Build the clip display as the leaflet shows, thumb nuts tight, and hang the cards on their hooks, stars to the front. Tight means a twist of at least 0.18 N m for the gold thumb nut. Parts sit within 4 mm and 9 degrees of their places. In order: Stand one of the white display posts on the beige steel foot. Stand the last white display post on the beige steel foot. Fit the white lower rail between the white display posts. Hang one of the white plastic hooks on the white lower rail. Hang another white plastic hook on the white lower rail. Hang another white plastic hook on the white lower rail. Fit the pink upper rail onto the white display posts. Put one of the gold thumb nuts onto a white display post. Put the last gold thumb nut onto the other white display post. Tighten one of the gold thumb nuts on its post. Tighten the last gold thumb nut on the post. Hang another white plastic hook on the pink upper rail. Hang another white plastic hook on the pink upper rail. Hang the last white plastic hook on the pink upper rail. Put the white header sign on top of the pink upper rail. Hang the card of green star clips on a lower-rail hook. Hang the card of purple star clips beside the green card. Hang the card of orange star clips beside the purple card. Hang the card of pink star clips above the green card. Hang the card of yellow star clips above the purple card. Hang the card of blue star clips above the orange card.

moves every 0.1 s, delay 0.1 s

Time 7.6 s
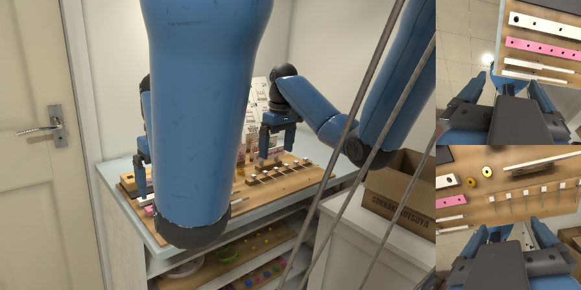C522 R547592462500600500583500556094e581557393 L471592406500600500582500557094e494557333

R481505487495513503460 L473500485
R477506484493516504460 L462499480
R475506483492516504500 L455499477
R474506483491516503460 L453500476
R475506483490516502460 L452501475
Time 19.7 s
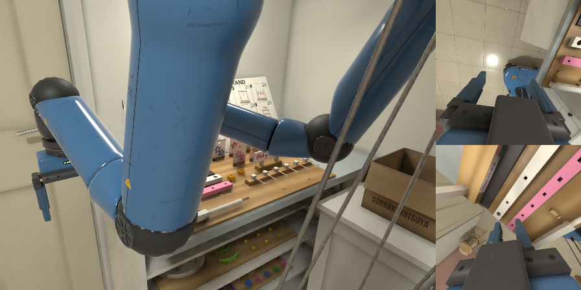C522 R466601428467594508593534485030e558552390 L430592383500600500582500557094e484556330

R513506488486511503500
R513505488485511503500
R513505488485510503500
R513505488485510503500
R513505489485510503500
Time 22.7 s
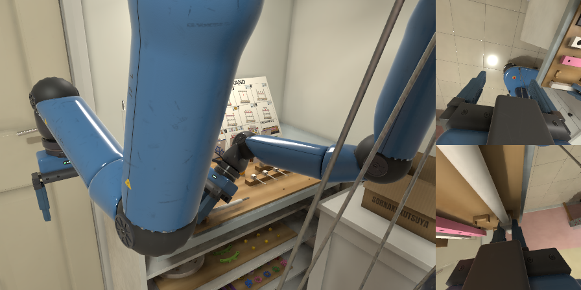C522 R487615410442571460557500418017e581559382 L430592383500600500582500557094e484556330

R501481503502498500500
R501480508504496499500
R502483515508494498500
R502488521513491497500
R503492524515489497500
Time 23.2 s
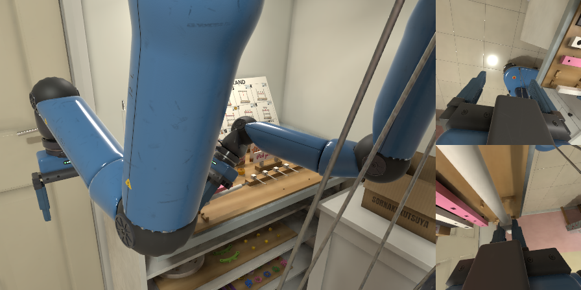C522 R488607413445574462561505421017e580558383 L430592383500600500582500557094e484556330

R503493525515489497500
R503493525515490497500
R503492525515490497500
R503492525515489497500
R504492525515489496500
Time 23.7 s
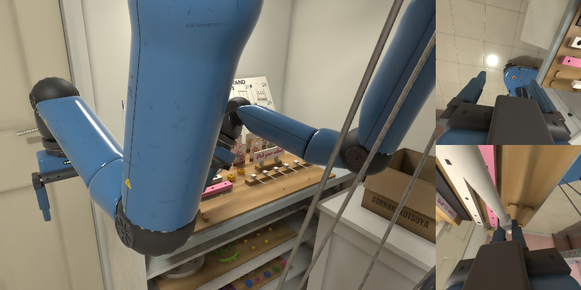C522 R489603427455586475576522439017e575557388 L429592384500600500582500557094e484556330

R503492525515490496500
R503492525515490497500
R503492526515489497500
R503491526515489497500
R502491525515489497500
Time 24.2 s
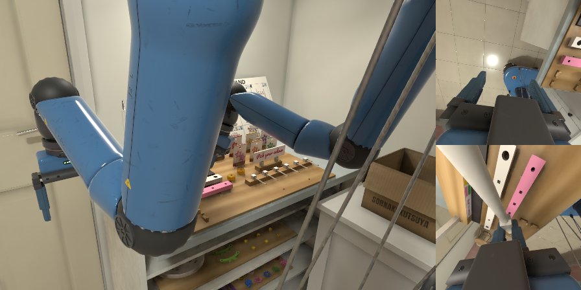C522 R490598441464593492588531464017e570556392 L429592384500600500582500557094e484556330

R503491525515490497500
R503491526515490497500
R502491526515490497500
R502491525515489497500
R502491525515489496500
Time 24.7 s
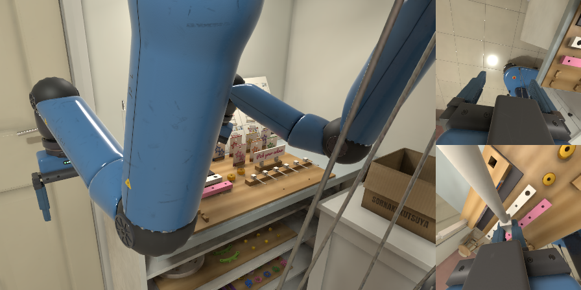C522 R491594455468594512594533492017e568555395 L430592384500600500582500557094e484556330

R502490526515490497500
R502490526515490497500
R502490526515490497500
R502490525515489497500
R500492524515489497500
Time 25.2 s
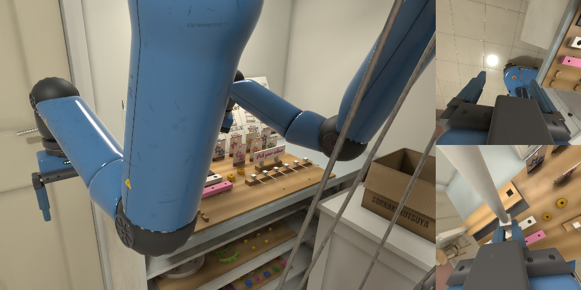C522 R492589470468589532594526520017e567554397 L430592384500600500582500557094e484556330

R498495524515490497500
R496498523515490497500
R494501521515489497500
R492504519515489497500
R491506517515490497500
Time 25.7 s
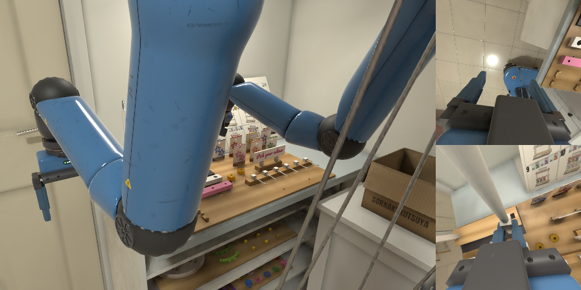C522 R490587483464580549589512545017e567554398 L430592384500600500582500557094e484556330

R492506513512492498500
R493505508508495499500
hold
R499501500501499500500
hold
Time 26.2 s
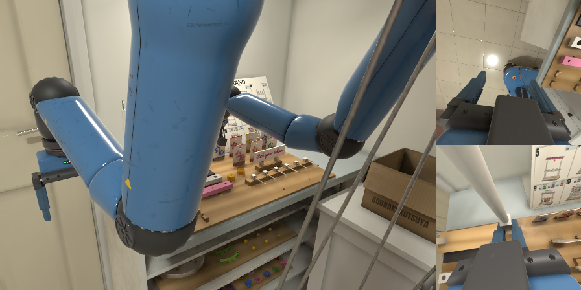C522 R486589489460571558583500556017e566553398 L430592384500600500582500557094e484556330

hold
R500502500
R500504501
R500506501
R500508500
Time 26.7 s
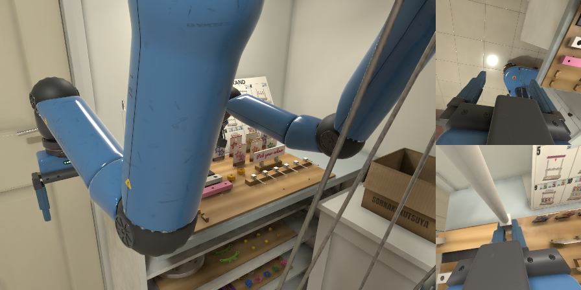C522 R486591489460571558582500557017e566553398 L430592384500600500582500557094e484556330

R500512500
R500514499
R500513499
R500511499
R500506500
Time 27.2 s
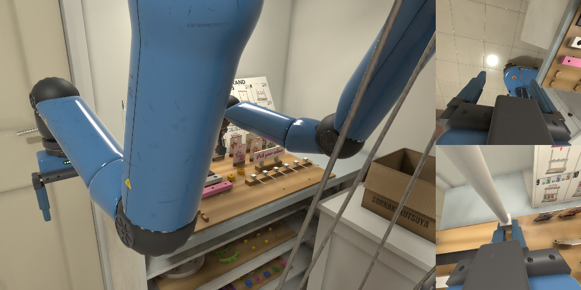C522 R486597489460570558582500557017e566553398 L430592384500600500582500557094e484556330

hold
hold
hold
R501503500500500500513
hold
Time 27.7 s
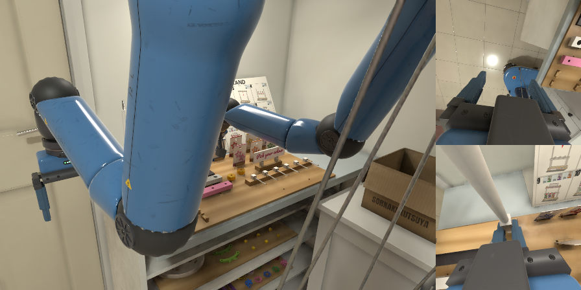C522 R486598489460570559582500557017e566553398 L430592383500600500582500557094e484556330

hold
R500501500
hold
hold
R502497497
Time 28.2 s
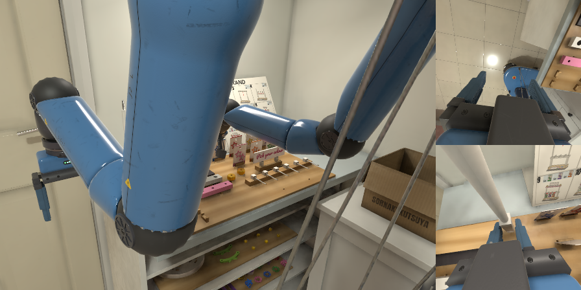C522 R486599489460570559582500557030e566553398 L429592384500600500582500557094e484556330

R504492494
R507487488
R510484481
R510487478498502500500
R506493481494505501500
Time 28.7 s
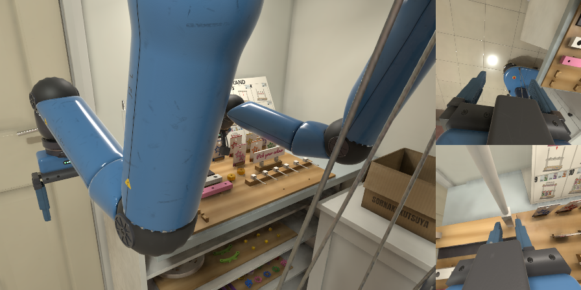C522 R489594484459570559582500557030e570555394 L429592384500600500582500557094e484556330

R502499486491509502510
R499503489489512502500
R497505490487513502500
R496506490486513503500
R496506490487514503500
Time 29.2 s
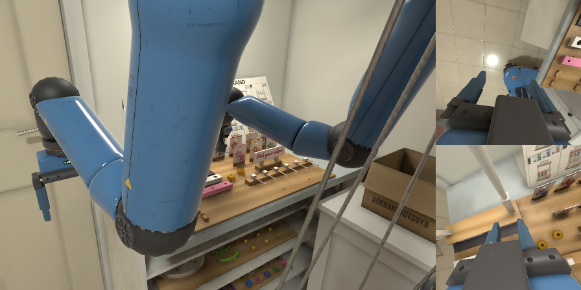C522 R490593476467579552591511541040e569555393 L430592384500600500582500557094e484556330

R496507489487514502500
R495507489487513503500
R495507489487513503500
R495507489487513503500
R495508489486513503500
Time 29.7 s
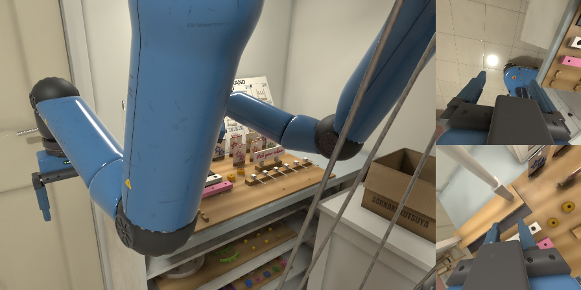C522 R488597470475589539597522512040e564553396 L430592383500600500582500557094e484556330

R494508489486513503500
R494507489487513502500
R494506489487514502500
R494507488487514503500
R494507488487513503500
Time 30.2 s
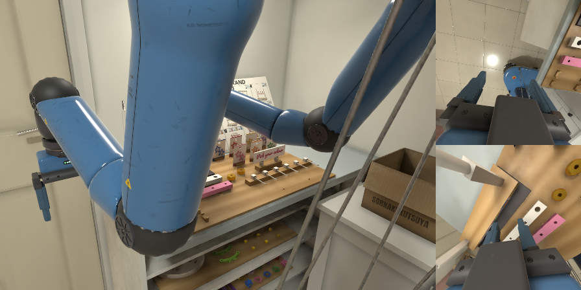C522 R485602464479595521595525481040e559550401 L430592384500600500582500557094e484556330

R494506489487513503500
R494506489487513503500
R494507489487513503500
R494506489487514503500
R493505489487514503500
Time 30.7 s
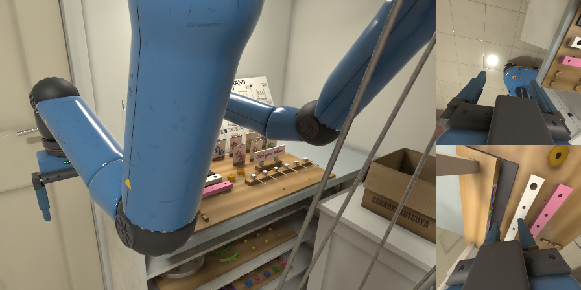C522 R481606457477597502585521452040e556548404 L430592384500600500582500557094e484556330

R493506488487513503500
R493506488487513503500
R493506489487513503500
R493505489487513503500
R494504490488512503500
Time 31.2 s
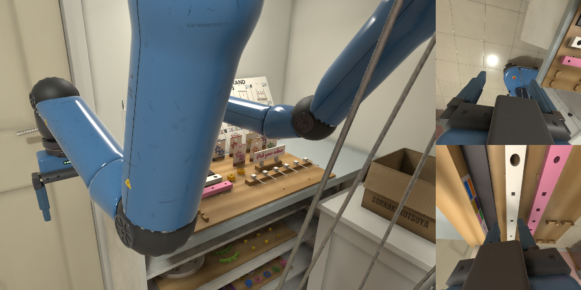C522 R478609451471594485568509428040e554546407 L430592384500600500582500557094e484556330

R495504493491509502500
R497502496494505501500
R499500498498502501500
hold
R500500499500500500500
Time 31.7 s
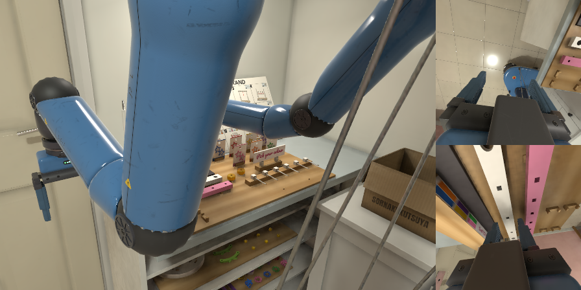C522 R476611448465591476557500418040e554546408 L430592384500600500582500557094e484556330

hold
hold
R500504500
R500508500
R500512500
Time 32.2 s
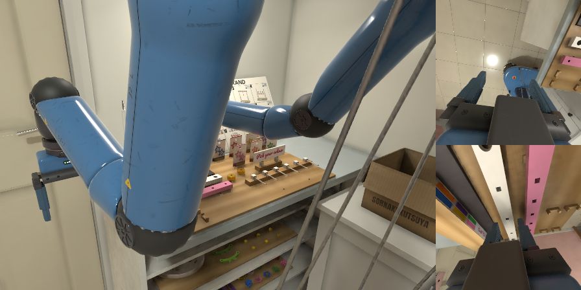C522 R476612448465591476557500418040e554546408 L430592384500600500582500557094e484556330

R500513500500500500460
R499511500
R499507499
R500503499
hold
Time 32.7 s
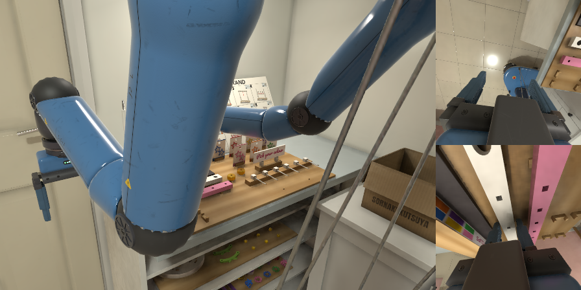C522 R475617447465591476557500418028e552545409 L429592384500600500582500557094e484556330

hold
hold
hold
R501493500
R500485500
R499473502
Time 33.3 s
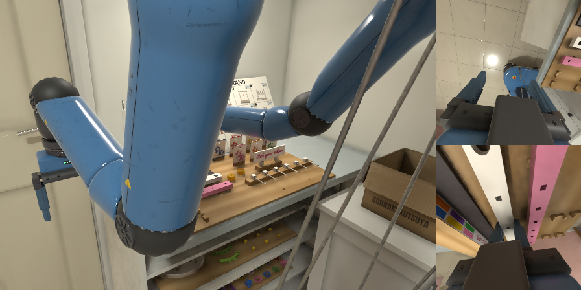C522 R475615448465591476557500418026e553545409 L429592384500600500582500557094e484556330

R498463503
R496454507
R494449510
R493446511
R493446511
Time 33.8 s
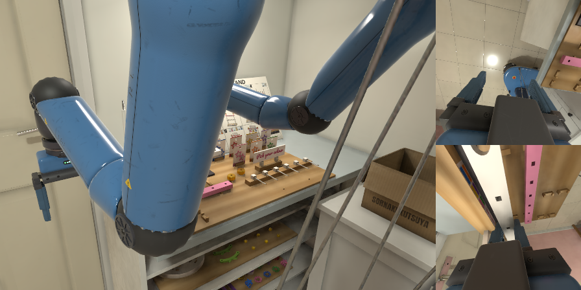C522 R473593451465591476557500418026e552544410 L430592383500600500582500557094e484556330

R492446512
R492446511
R493446511
R493447512
R490451517
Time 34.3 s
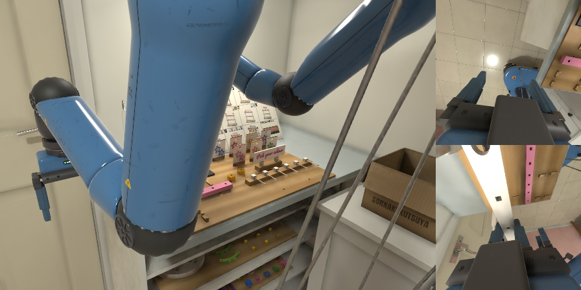C522 R469563457465591476557500418026e545536417 L430592384500600500582500557094e484556330

R486458522
R484475525
R483490525
R487499519
R493501512
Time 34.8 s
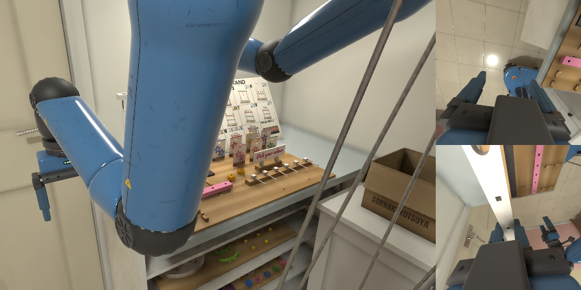C522 R461548469466591475557499418026e536520429 L429592384500600500582500557094e484556330

R497501505
hold
hold
R501500500
hold
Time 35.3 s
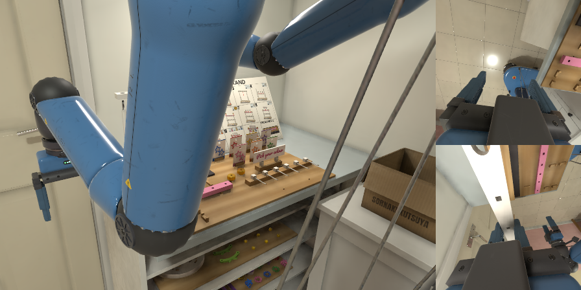C522 R460549471465591476557500418026e534516430 L430592383500600500582500557094e484556330

hold
R500504499
R499509499
R499514499
R500516500
R501515500
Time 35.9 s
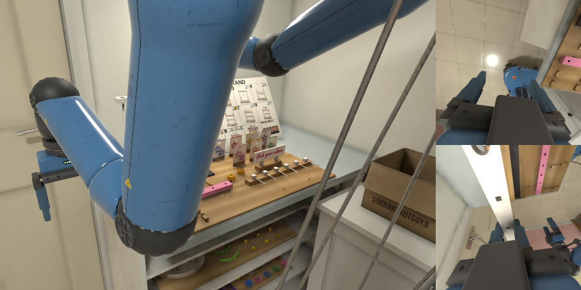C522 R459553471466591476557500418026e535517430 L430592384500600500582500557094e484556330

R500513500
R500514500
R500517499
R501527499
R500536500
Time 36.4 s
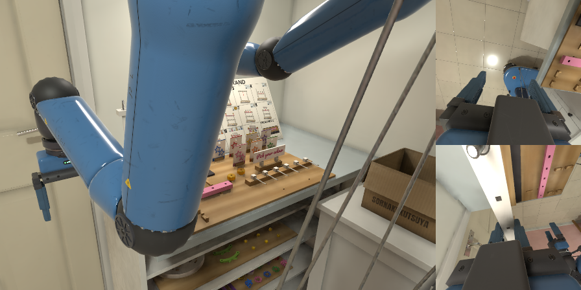C522 R459561471466591475557499418026e536519429 L430592384500600500582500557094e484556330

R500540500
R500538500
R500531500
R501522500
R501514500
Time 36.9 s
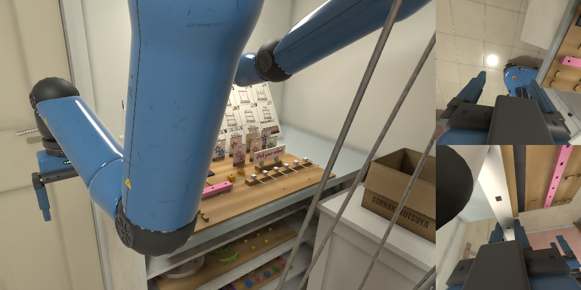C522 R459581471466591475557499418026e536519429 L429592384500600500582500557094e484556330

R500509500
hold
hold
hold
hold
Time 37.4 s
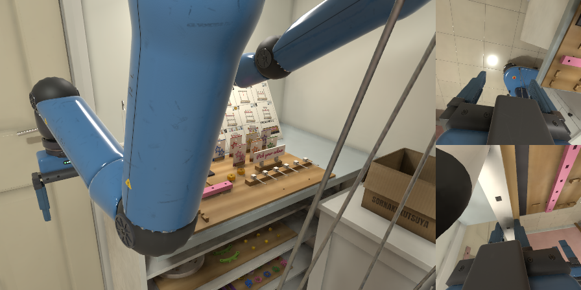C522 R459586471465591476557500418026e535518430 L430592383500600500582500557094e484556330

R500501500500500500515
hold
hold
hold
hold
hold
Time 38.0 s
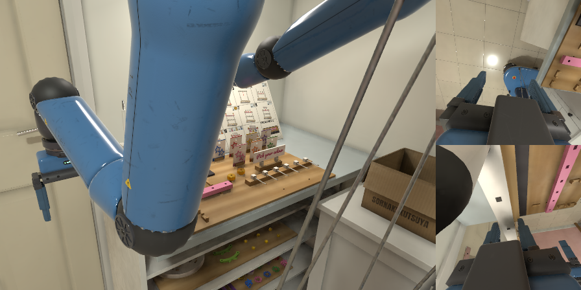C522 R459586471465591476557500418041e535518430 L430592384500600500582500557094e484556330

R501496499
R501491499
R500487500
R500483499
R505483493
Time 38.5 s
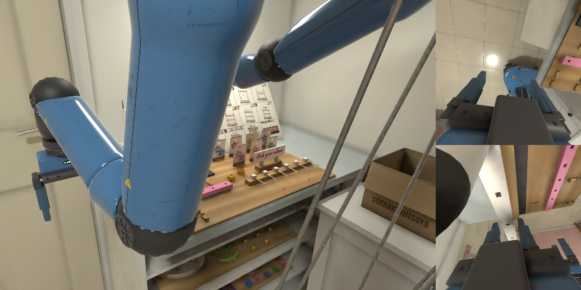C522 R459583471465591476557500418041e536519429 L430592384500600500582500557094e484556330

R513487482
R520493477501498500500
R522498481503495499500
R522503488506491499486
R522507494508488498500
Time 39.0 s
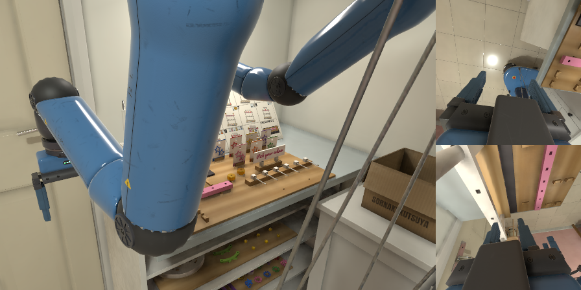C522 R467577463466591477559502420041e543532421 L430592383500600500582500557094e484556330

R523510498509486497500
R524512499510485498500
R524512500510485498500
R525511500510486497500
R525511500511486497500
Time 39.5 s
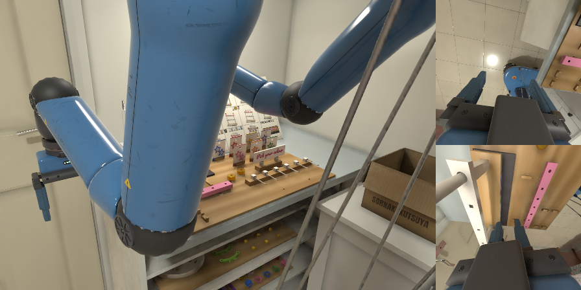C522 R480582462474596486578513439027e550541414 L429592384500600500582500557094e484556330

R525512500511485498500
R524512501510485498500
R524512501510486497500
R523511501511486497500
R523511501511485498500
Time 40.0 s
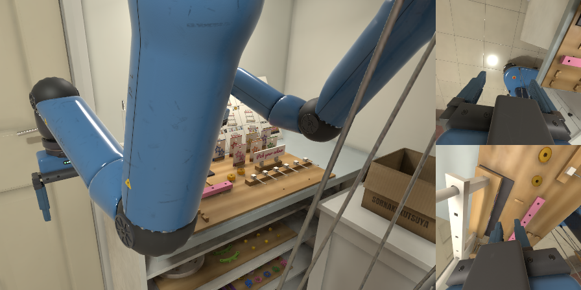C522 R493589463480598500592519466027e559548407 L430592384500600500582500557094e484556330

R524511500510485498500
R524511500510486498500
R524511501511486498500
R524511501511486498500
R523511501511485497500
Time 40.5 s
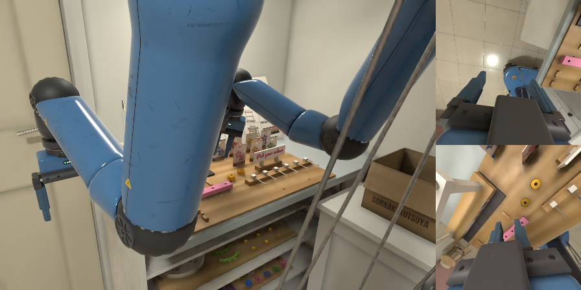C522 R506595464481597514598520497027e570554397 L430592383500600500582500557094e484556330

R522511500511485497500
R523511500510486498500
R523510501510486498500
R523510501511486498500
R523511500511486498500
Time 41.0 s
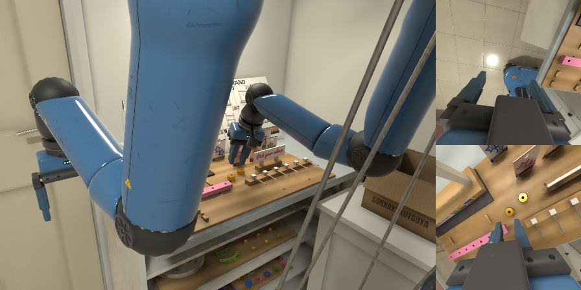C522 R519601465478594528595514528027e580558386 L430592384500600500582500557094e484556330

R523511500510486498500
R522510500510486498500
R519508500509488498500
R514506500507491498500
R507503500504495499500
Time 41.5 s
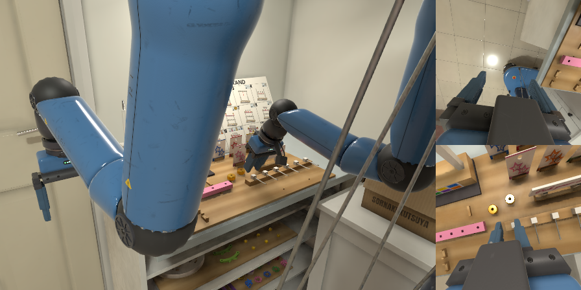C522 R531606465472588539585503553027e589559375 L430592383500600500582500557094e484556330

R503501500
hold
hold
R499504501
R498508502
